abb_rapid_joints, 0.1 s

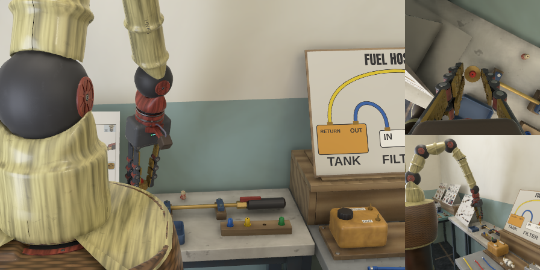R joints 13 25 43 91 46 15 -90, 592 -75 103, 22 14 -97, 54 -84 0, 31. Torso joints 413. Camera -774 -201 748, 93 -1 -36, -2 -100 -1
MoveAbsJ [13.1,25.2,42.6,90.5,46.3,15.3,-90.3], vmax, fine, tool0;
g_MoveTo 31.2;
Set_torso [412.9];

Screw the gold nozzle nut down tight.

MoveAbsJ [14.8,27.2,42.9,84.9,36.7,24.8,-106.3], vmax, fine, tool0;
g_MoveTo 37.9;
